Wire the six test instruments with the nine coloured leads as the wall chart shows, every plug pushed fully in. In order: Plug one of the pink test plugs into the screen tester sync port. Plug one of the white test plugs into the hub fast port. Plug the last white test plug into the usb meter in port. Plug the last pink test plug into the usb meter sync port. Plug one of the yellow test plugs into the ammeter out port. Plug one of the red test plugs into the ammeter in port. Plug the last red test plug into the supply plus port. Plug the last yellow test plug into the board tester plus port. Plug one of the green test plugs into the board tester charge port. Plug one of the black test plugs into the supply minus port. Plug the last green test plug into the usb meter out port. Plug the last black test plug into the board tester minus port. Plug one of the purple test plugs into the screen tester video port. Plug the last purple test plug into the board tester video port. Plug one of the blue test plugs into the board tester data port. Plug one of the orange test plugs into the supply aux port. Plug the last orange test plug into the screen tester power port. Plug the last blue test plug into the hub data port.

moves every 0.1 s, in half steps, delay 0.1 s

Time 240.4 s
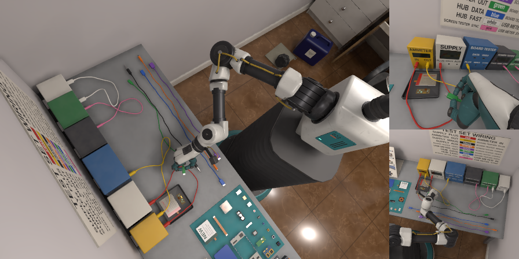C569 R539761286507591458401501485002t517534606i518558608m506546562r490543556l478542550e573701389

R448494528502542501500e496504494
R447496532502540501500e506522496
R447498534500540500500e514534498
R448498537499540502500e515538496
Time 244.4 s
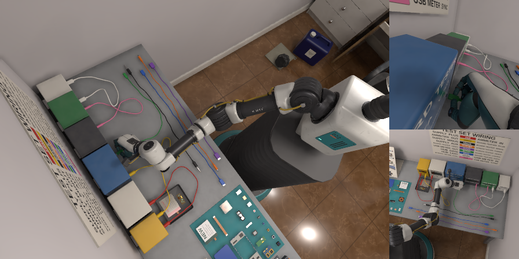C569 R473775304466591475440499580002t516535605i519558608m506545563r490543555l478542551e575732337

Ri503483489
hold
hold
hold
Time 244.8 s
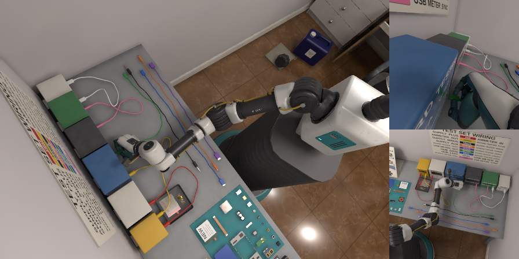C569 R473775304466591475440499580002t516535605i518558608m506545563r490543555l478542551e575732337

R504496500
R511496505
R515496510
R516496512t502513493i503487491m500501499
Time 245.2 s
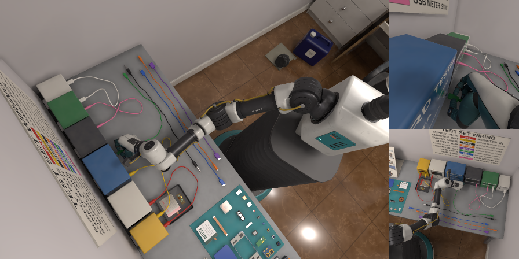C569 R474775304466590475439499580002t518534606i518558608m506545563r490543555l478542551e575732338

R513496511500498500500t501508496i502491495
Rt501507497i502492496
hold
hold
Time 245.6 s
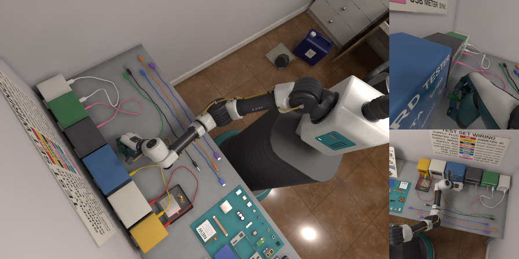C569 R475775306466590474439499579002t518534606i519558608m506546562r490543555l478542551e576733342

hold
R498492499501502498500
R496490500499504497500
R495492497
